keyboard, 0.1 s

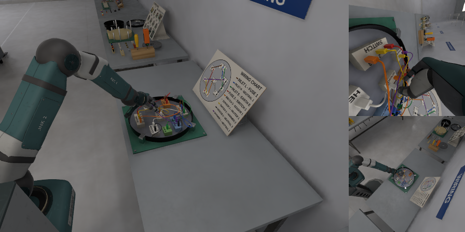R -93 663 850, 64 76 16, -24 0 97, 10, tips 15 29 125, 15 65 126, 7 44 74. Base. Camera 766, 0 65 76, 100 0 0

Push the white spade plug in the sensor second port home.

> d2 f2 x1
